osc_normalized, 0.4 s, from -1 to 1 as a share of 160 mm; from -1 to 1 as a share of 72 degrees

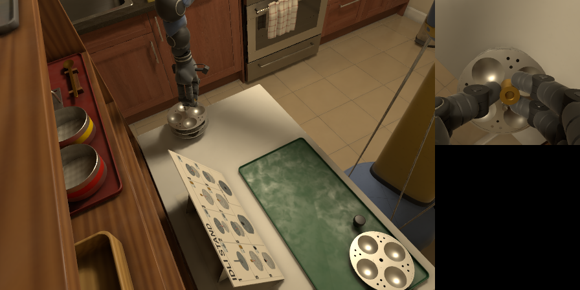R 648 -694 181, 3 3 -100, 84 55 4, 9, tips 0 -18 176, 15 13 178, -15 14 178. Camera 1028 28 912, -33 -52 -79, -76 64 -11

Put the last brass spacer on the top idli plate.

[0.123, -0.208, 0.067, 0.000, 0.000, 0.000, 1.00, 0.000, 0.005, 0.003, 0.000, -0.004, 0.002, 0.000, 0.000, 0.000]
